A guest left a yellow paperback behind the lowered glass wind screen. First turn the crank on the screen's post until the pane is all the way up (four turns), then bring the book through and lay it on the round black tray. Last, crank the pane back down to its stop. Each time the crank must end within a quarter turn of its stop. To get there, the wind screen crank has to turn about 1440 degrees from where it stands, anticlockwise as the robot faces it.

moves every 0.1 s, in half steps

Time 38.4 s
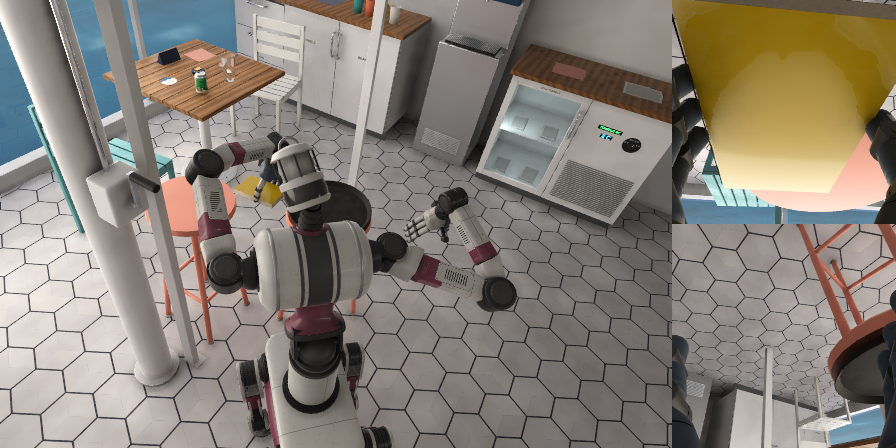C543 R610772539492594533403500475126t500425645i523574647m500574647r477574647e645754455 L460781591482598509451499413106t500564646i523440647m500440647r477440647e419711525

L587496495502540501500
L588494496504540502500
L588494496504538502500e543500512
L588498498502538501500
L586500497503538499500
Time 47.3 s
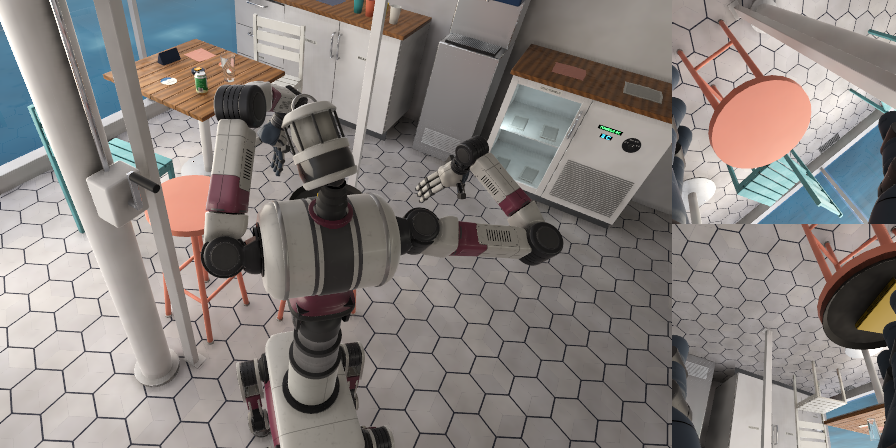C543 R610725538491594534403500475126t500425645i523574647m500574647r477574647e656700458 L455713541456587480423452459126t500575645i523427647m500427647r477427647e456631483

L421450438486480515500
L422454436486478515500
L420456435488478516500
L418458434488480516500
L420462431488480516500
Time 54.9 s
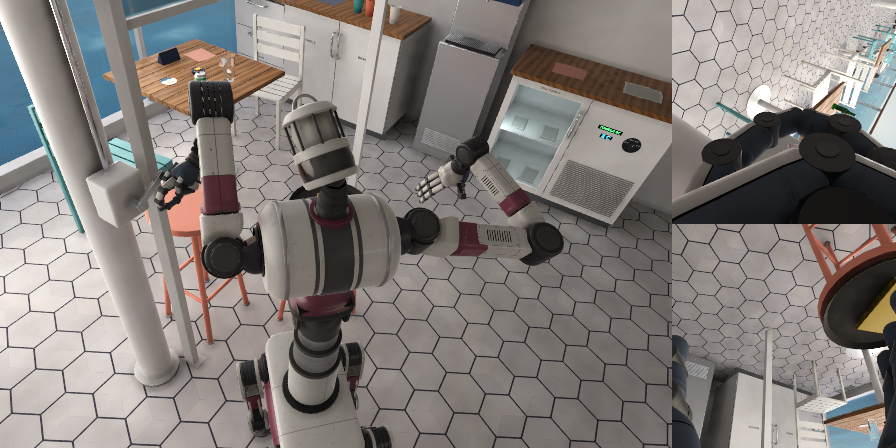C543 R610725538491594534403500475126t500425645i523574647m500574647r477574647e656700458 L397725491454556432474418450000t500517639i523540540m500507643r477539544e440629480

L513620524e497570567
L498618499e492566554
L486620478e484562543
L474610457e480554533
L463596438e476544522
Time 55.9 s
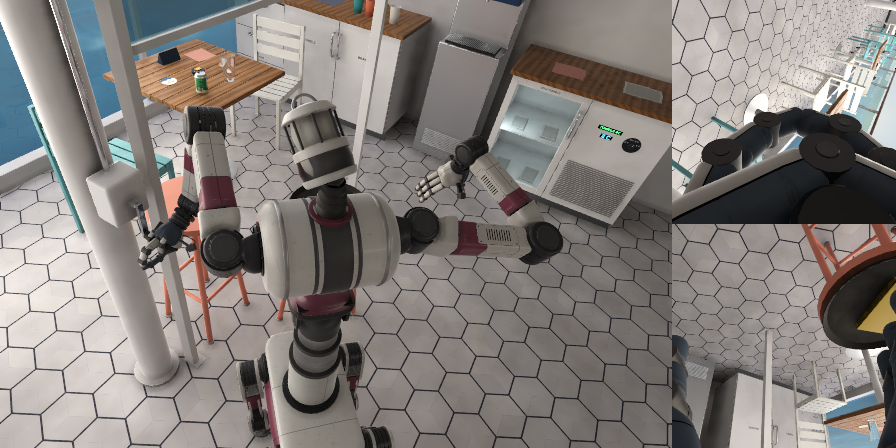C543 R610725539491594533403500475126t500425645i523574647m500574647r477574647e656700458 L382762465452552429476415454000t500517639i523540540m500507643r477539544e430655497

L443458402
L450432414
L459414429e489398426
L471398450e502384412
L483388470e516380401
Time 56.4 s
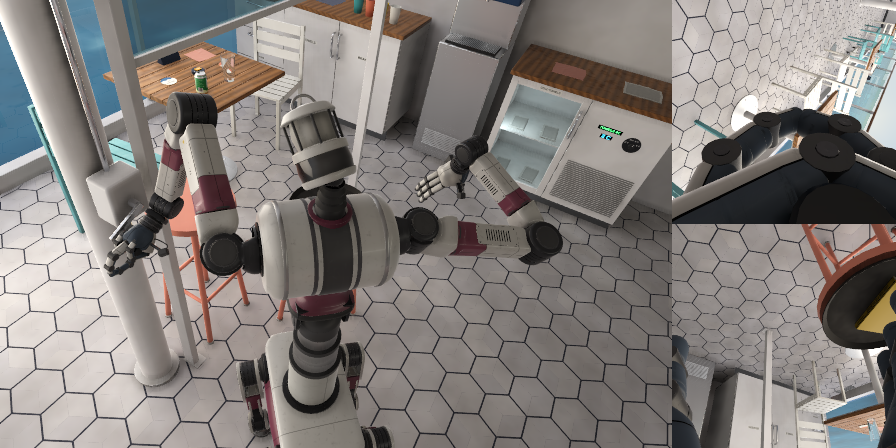C543 R610724538491594534403500475126t500425645i523574647m500574647r477574647e656700458 L371744446452552429476415454000t500517639i523540540m500507643r477539544e427641487

L496382494e531380393
L509382513e543394392
L522386537e551408398
L533396556e557428414
L544412574e554450437
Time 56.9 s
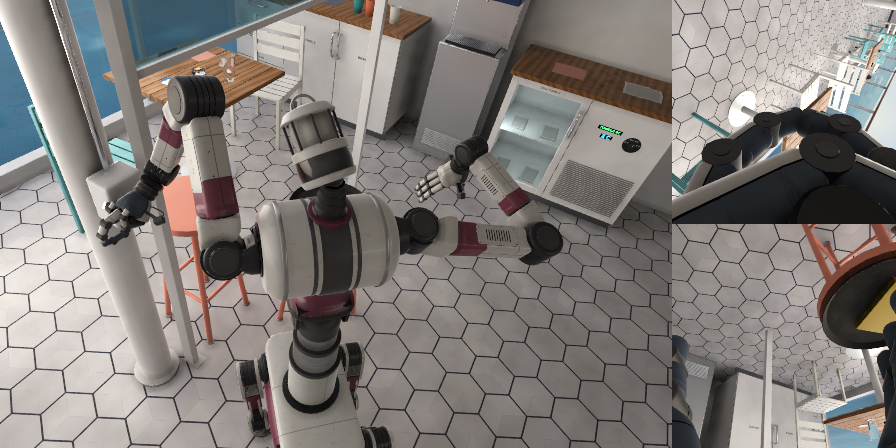C543 R610724538492594534403500475126t500425645i523574647m500574647r477574647e656700458 L374717451453554431474416452000t500517639i523540540m500507643r477539544e437620467

L553428589e550468460
L558452601e544486486
L563474610e538502509
L552490587e526506515
L529500550
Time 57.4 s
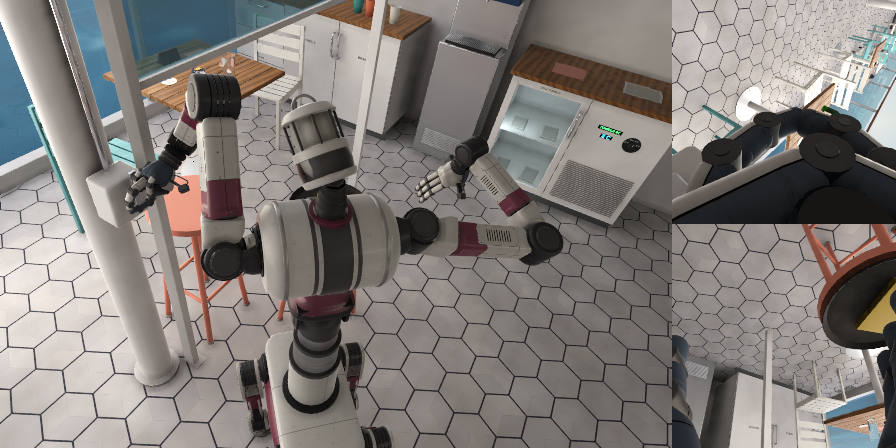C543 R610725538491594534403500475126t500425645i523574647m500574647r477574647e656700458 L386708471454556431474417450000t500517639i523540540m500507643r477539544e446618466

hold
hold
hold
hold
L509502518
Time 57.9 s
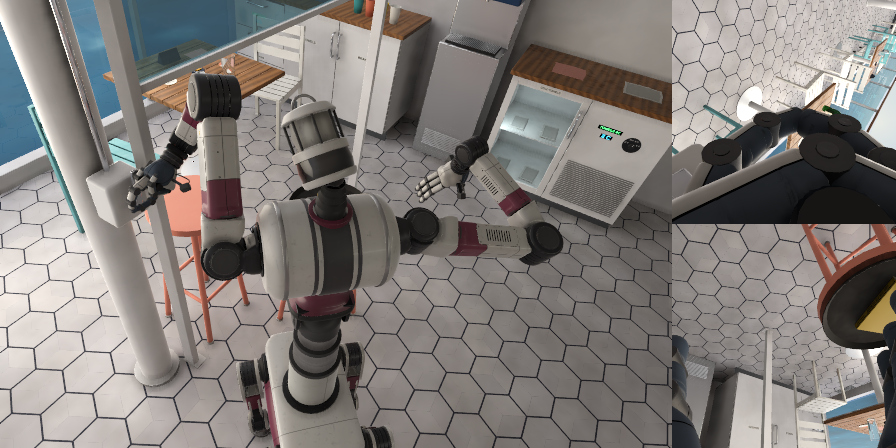C543 R610725538491594534403500475126t500425645i523574647m500574647r477574647e656700458 L386708472454556431473417450000t500517639i523540540m500507643r477539544e446619467

L528516549
L547534582
L553560592
L548582585
L536600564
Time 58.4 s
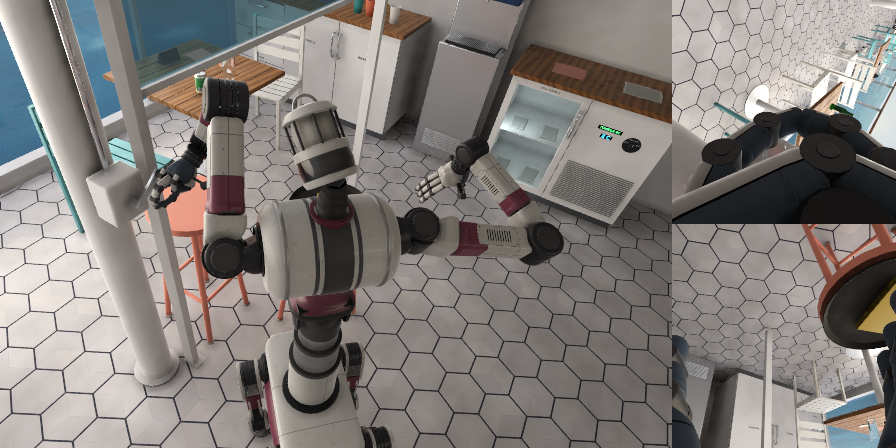C543 R610725538491594534403500475126t500425645i523574647m500574647r477574647e656700458 L396720488453556432474418450000t500517639i523540540m500507643r477539544e448627479

L524612543
L512622521
L498622499
L485620475
L472610456
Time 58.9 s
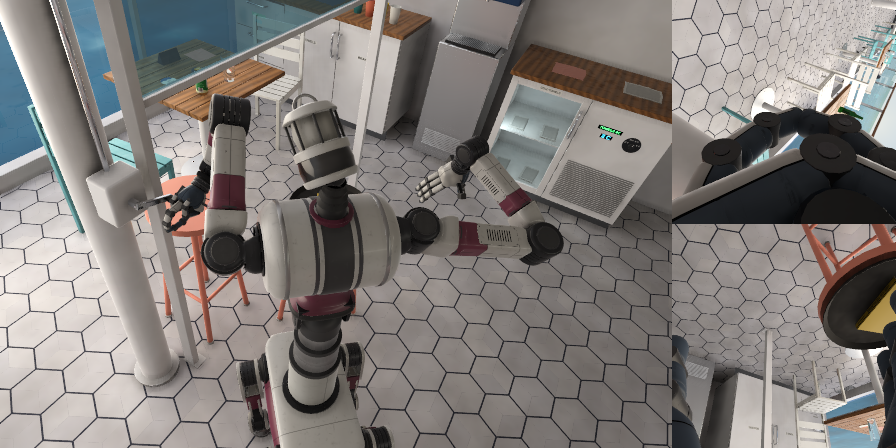C543 R610725539491594534403500475126t500425645i523574647m500574647r477574647e656700458 L397747490453554431475416451000t500517639i523539540m500508643r477539543e447646495

L462596435e469546523
L453584418
L446556405
L441534396
L438508393
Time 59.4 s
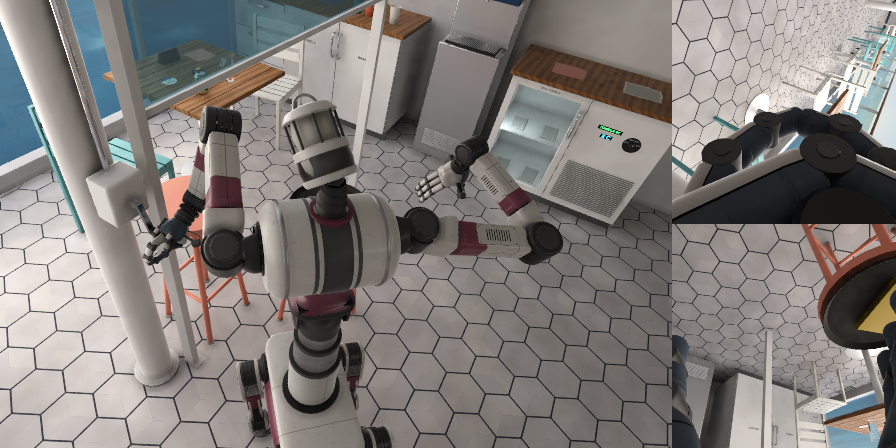C543 R610725539491594533403500475126t500425645i523574647m500574647r477574647e656700458 L385762470452552429476415454000t500517639i523540540m500507643r477539543e439657500

L441480396
L445454403
L451432417
L461412433
L472396451e500384422
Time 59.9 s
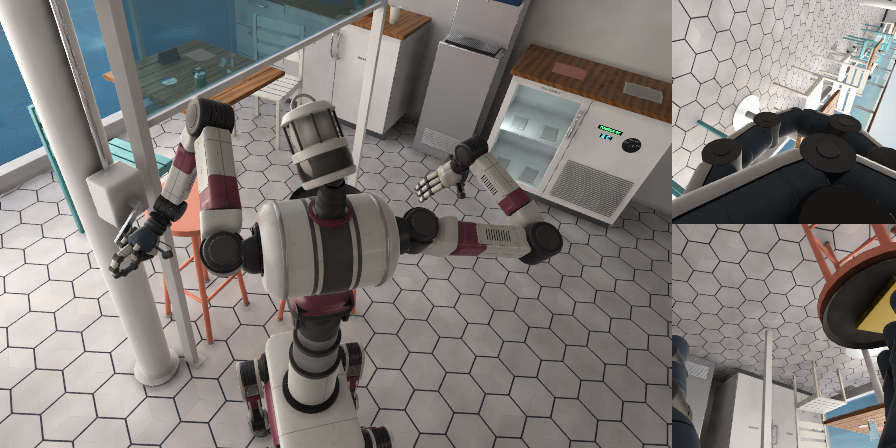C543 R610724539491594534403500475126t500425645i523574647m500574647r477574647e656700458 L372749448452551429476414454000t500517639i523540540m500508643r477539544e435649495

L486386473e513376409
L498382495e525374397
L511384519e541388396
L523388540e549402397
L534400558e555424413
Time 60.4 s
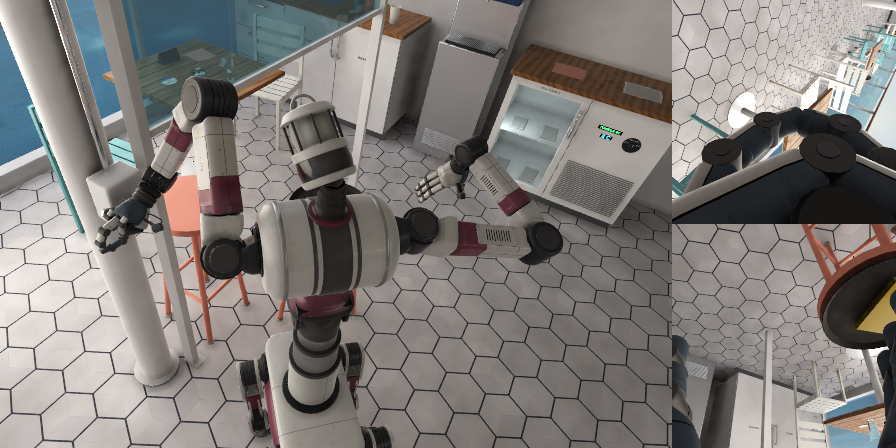C543 R610724538492594534403500475126t500425645i523574647m500574647r477574647e656700458 L372721449453554430475416452000t500517639i523540540m500508643r477539544e442625476

L543412576t500478493e555444431
L553432592e549466453
L558452601m500494379
L564478611
L564502613
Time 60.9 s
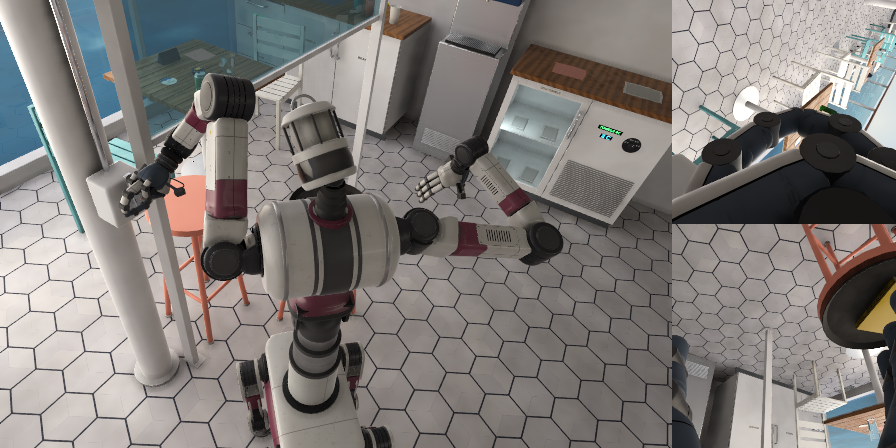C543 R610724538491594534403500475126t500425645i523574647m500574647r477574647e656700458 L385708470453556431474417451000t500517639i523540540m500508643r477539544e453620469

L563530610
L556554600
L549578588e485544555
L541596573e475552557
L528610549e484562561
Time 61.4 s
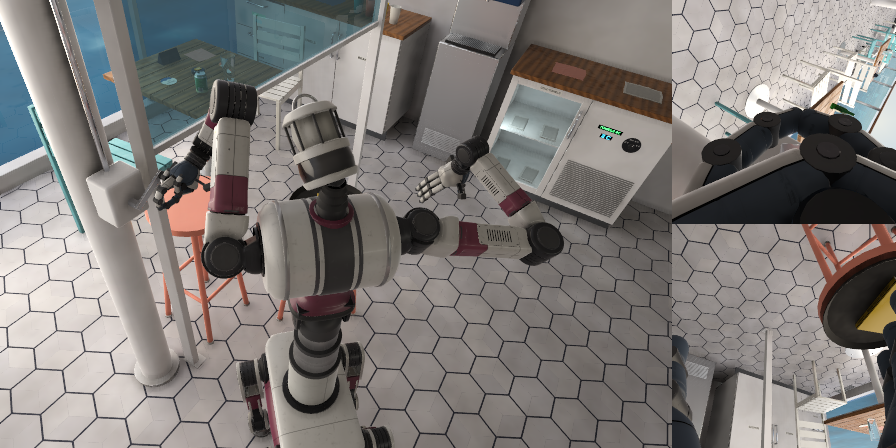C543 R610725538491594534403500475126t500425645i523574647m500574647r477574647e656700458 L397723490453556432474417450000t500517639i523540540m500508643r477539543e452630482

L517620530e492570563
L502624505e489568555
L490622484e486566547
L475616459e478558536
L464602441
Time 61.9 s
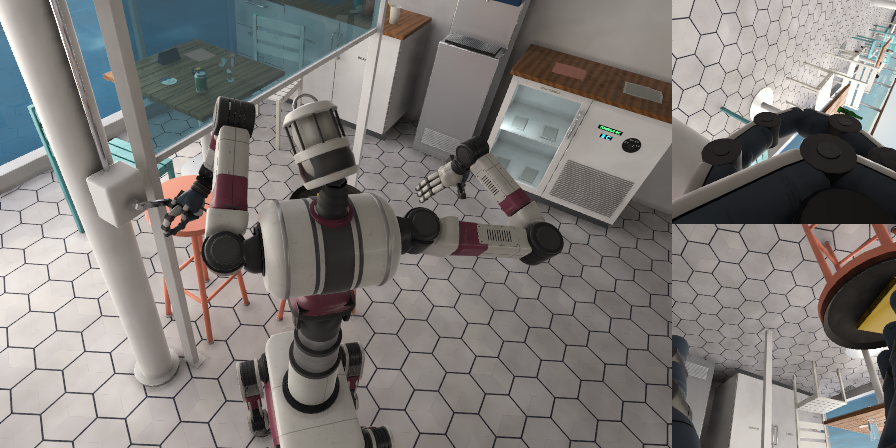C543 R611725539491594533403500475126t500425645i523574647m500574647r477574647e656700458 L396751489452554430476416452000t500517639i523539539m500508643r477539543e449649497

L454588420
L447566408
L442538399
L438518393
L439486395
